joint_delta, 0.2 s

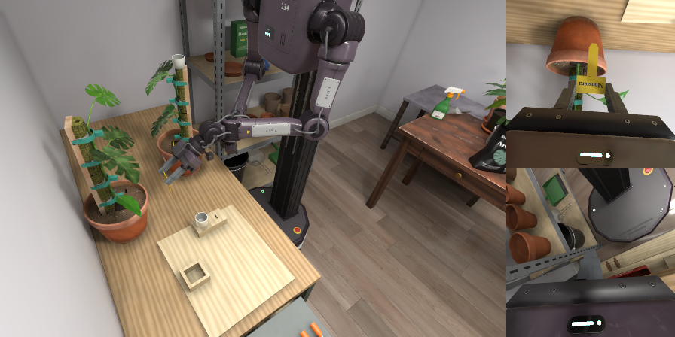R joints -7 3 -40 77 27 -99 40, 225 -88 815, -44 -23 -87, 36 84 -40, 0. L joints 7 8 -31 87 24 -39 11, 620 111 1003, 82 1 -57, 0 100 3, 47. Torso joints 938. Base. Camera 780 789 1665, -45 -58 -68, -83 55 8

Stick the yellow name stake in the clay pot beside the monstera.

R500500500500500500500501 L576460531448411438502497 B500500500
